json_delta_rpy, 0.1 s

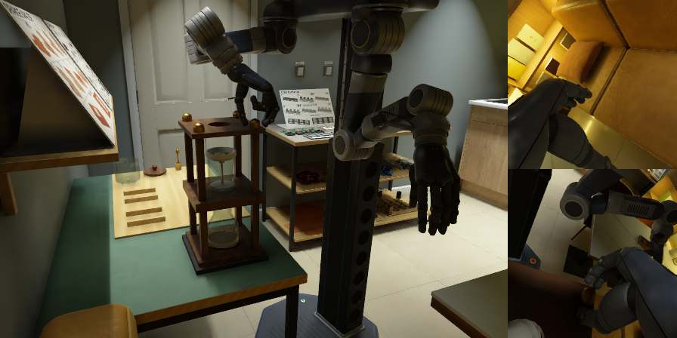R 388 127 384, 0 0 -100, -90 44 0, 33, tips 15 23 124, 23 71 126, 6 72 126, -10 40 66, -22 39 60. L 223 482 236, 0 0 -100, -70 -72 0, 96, tips 15 12 123, 21 -106 124, 4 -106 125, -13 -107 122, -28 -104 102. Base. Camera 853 857 547, -51 -80 -32, -85 53 0

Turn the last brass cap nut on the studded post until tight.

{"right": {"grip": 0.29, "thumb": {"thumb_x": -0.2, "thumb_y": 3.3, "thumb_z": -0.1}, "index": {"index_x": 1.0, "index_y": -4.0, "index_z": 0.0}, "middle": {"middle_x": 1.0, "middle_y": -4.0, "middle_z": 0.0}}}
